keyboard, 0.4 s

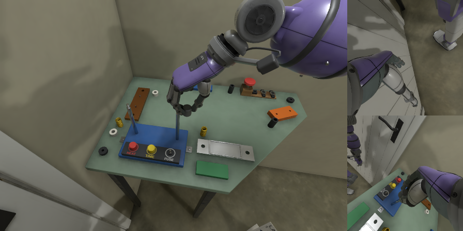R 36 294 272, 1 100 1, -100 1 -9, 15, tips 16 33 123, 23 63 125, 6 63 125, -10 43 56. L -286 904 -282, 0 76 -64, 28 -62 -74, 96, tips 15 12 123, 21 -106 124, 4 -106 125, -13 -107 122. Base. Head -16 50. Camera 1307, 0 77 64, 100 0 0

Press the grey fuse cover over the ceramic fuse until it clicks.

R> a35 f71 s26 e10 x15 thumb 0 3 -1 index 0 -1 0 middle 0 -1 -1
